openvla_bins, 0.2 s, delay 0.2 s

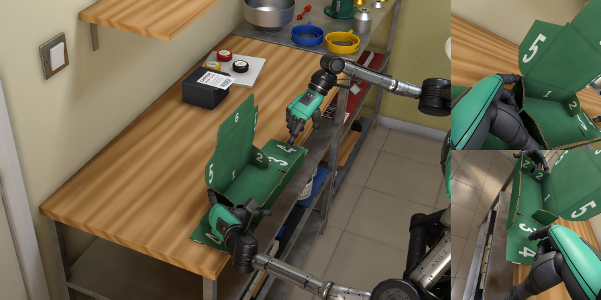R 219 -35 1727, -3 80 60, -74 38 -55, 72, tips 15 -12 123, 15 106 123, 7 44 74, -10 40 67, -22 39 60. L 30 132 1496, 40 -23 88, 90 29 -33, 96, tips 23 34 111, 23 -123 115, 6 -44 74, -9 -40 65, -19 -38 57. Base. Camera 1863, 2 -81 -59

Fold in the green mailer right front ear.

128 141 115 128 122 125 192 128 128 128 128 128 128 128 128 128 128 128 128 128 128 128 128 128 128 128 128 128 234 128 128 128 128 128 128 128 128 128 128 128 128 128 128 128 128 128 128
